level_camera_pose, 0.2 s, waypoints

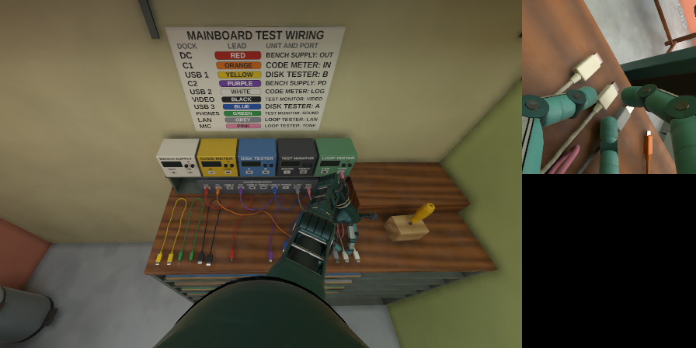R 303 737 272, 1 63 -78, -86 -39 -33, 28, tips 0 -22 152, 19 11 152, -20 11 152. Base. Head 0 50. Camera 763, 0 77 64, 100 0 0
R576684318501563422414461467028t500500500i500500500m500500500 B500500500 E500500

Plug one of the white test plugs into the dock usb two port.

R576686314501563422414461467028 E499496
